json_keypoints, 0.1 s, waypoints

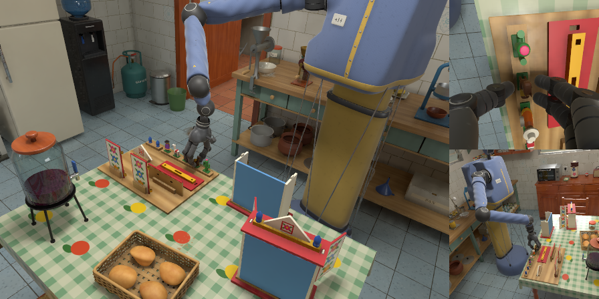R 687 -293 57, 15 -5 -99, 99 8 14, 30, tips 0 -27 176, 15 25 178, -15 26 178. Base. Camera 1374 648 880, -57 -62 -55, -76 65 6
{"arm": {"points": [669.6, -287.3, 175.9, 662.7, -295.1, 53.8, 711.7, -291.3, 60.8], "thumb": [0.0, -26.7, 176.3], "index": [15.2, 25.3, 177.8], "middle": [-15.2, 25.6, 177.7]}, "base": [0.0, 0.0, 0.000]}

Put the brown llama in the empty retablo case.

{"arm": {"points": [669.4, -283.5, 179.0, 663.5, -295.4, 57.2, 711.5, -285.8, 64.0], "thumb": [0.0, -27.1, 176.2], "index": [15.2, 25.4, 177.7], "middle": [-15.2, 24.9, 177.8]}}
